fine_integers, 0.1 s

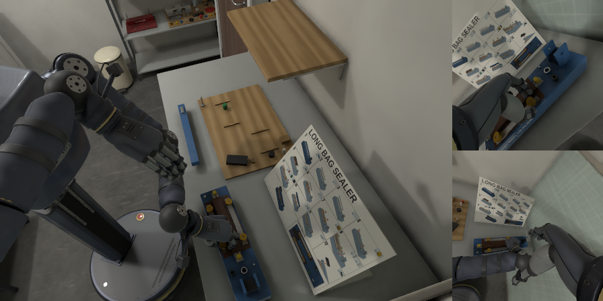R 440 29 439, 0 0 -100, 100 0 0, 96, tips 15 -12 123, 21 106 124, 4 106 125, -13 107 122, -28 104 102. L 572 -13 93, 0 0 -100, -93 -38 0, 30, tips 15 -24 124, 24 -70 125, 6 -69 125, -10 -40 66, -21 -39 60. Camera 728 -245 931, -24 55 -80, 95 30 -8
44012,2897,43854,-22208,-22209,-3,9600,1494,-1202,12307,2111,10563,12424,395,10632,12533,-1254,10667,12163,-2815,10435,10223,57227,-1322,9286,-26076,17505,-23,3019,1511,-2439,12411,2370,-6971,12536,640,-6945,12543,-996,-4023,6618,-2149,-3910,5976

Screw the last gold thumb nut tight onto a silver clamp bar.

44000,2877,43855,-22206,-22215,-3,9600,1492,-1200,12307,2113,10562,12425,393,10631,12533,-1256,10666,12164,-2816,10434,10224,57281,-1333,9114,-26079,17501,-19,3083,1502,-2372,12440,2375,-6991,12540,615,-6971,12562,-978,-4028,6657,-2109,-3914,6048
